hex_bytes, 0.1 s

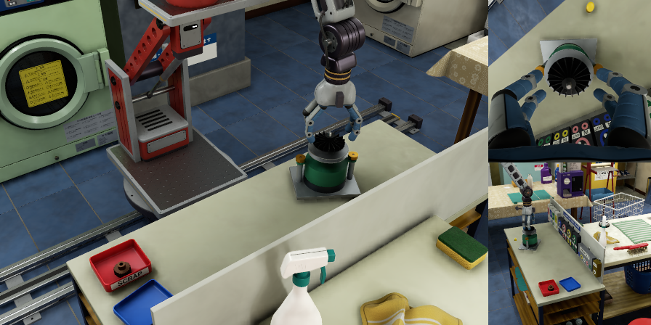R 216 748 1086, 0 100 0, 100 0 8, 82, tips 19 -49 146, 18 49 147, -18 49 147, -18 -49 147. Base. Camera 911, 0 61 79, 100 0 0

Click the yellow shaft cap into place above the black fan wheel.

84B8017858007FF81D5EC8008187FF8007E28018007DD80180080F801800800800
